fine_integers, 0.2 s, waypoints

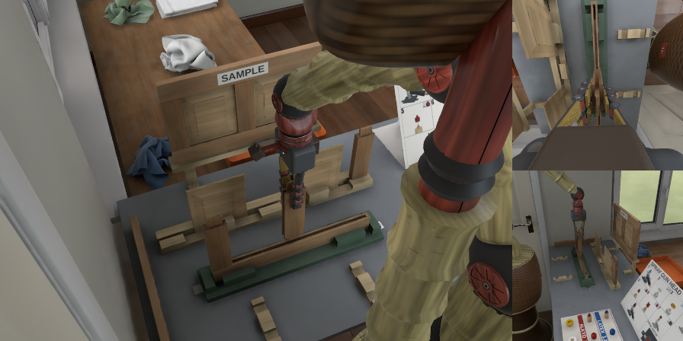R 479 86 1035, 0 0 -100, -100 -7 1, 18. Camera -162 338 1841, 67 -18 -72, -29 -95 -4
47924,8571,103508,22900,-21416,-13,1810

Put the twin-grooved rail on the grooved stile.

47981,8478,103052,22902,-21423,-6,129
